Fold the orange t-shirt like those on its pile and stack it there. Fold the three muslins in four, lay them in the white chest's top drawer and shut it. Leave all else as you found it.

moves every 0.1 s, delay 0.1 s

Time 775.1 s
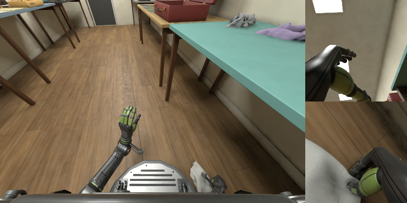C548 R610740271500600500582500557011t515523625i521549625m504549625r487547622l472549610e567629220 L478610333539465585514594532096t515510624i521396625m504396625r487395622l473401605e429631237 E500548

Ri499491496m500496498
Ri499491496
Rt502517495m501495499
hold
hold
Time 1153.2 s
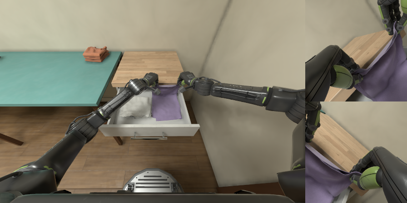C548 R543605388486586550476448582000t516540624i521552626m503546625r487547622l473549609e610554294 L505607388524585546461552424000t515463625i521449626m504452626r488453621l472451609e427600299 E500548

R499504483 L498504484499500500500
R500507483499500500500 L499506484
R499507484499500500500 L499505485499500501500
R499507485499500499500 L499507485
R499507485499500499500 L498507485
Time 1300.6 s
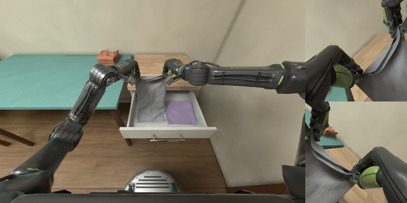C548 R516579373478584549464446576000t516540625i520553626m503550627r487547622l472549609e604536297 L479579373522584550464554424000t515463625i522450626m504451626r487453622l473451609e414601293 E500548

R500510509i500488495 L500510509
R500510509 L500510509
R500510509 L499511509
R500511509 L499511509
R500511509 L500511509
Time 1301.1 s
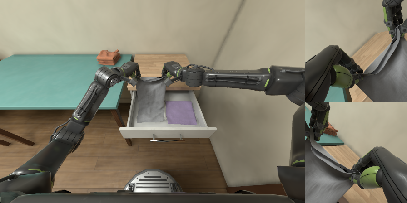C548 R516585379478584549464446576000t517540625i521553626m503549626r487547622l472549609e602540300 L479585379523584549465554424000t515463625i522450626m504451626r487453622l473451609e415602292 E500548

R500511509 L500511509
R500510509 L500510508
R500510509 L500510508
R500511508 L499511509
R500511508 L499511509
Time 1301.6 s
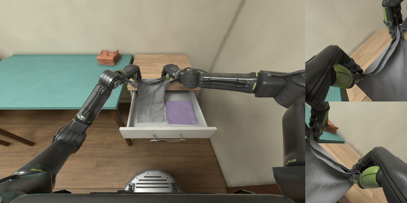C548 R516592384478584549464446576000t517540625i521554626m503549626r487547622l472549609e599545302 L479592384523584549464554424000t515463625i522450626m504451626r487453622l473451609e416603292 E500548

R500511509 L500511508
R500510509e493505505 L500511508
R500511508 L500511509
R500510508500500500500 L500511509499500500500
R500511509499500500500 L500511508
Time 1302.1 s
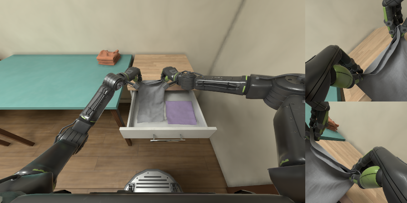C548 R516599390478584549464446576000t517540625i521554626m503549626r487547622l472549609e596550305 L479599390523584549465554424000t515463625i522450626m504451626r487453622l473451609e418604292 E500548

R500511509 L500510508500500501500
R500511508 L499511508
R500511507500500499500 L499511508500500500500
R500512507 L500512507
R500512506500500500500 L500511506
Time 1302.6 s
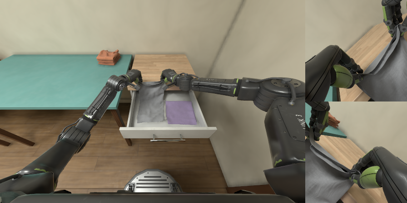C548 R516605395478585548464447577000t517540625i521554626m503549626r487547622l472549609e593554307 L479605395522585548464553423000t515463625i522450626m504451626r487453622l473451609e420604293 E500548

R500509504 L500509504
R500506502 L500507502
R500502500
hold
hold
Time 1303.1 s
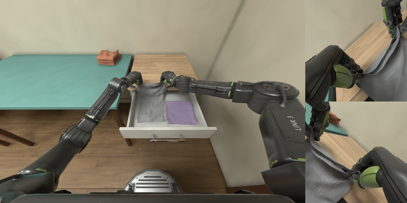C548 R516610397478585548464447577000t517540625i521554626m503549626r487547622l472549609e591558307 L479610397522585548464553423000t515463625i522450626m504451626r487453622l473451609e421605293 E500548

hold
hold
L499499499
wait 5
R500499497 L500498496
R500499493 L500498492
R499499490499500500500 L500499489499500500500
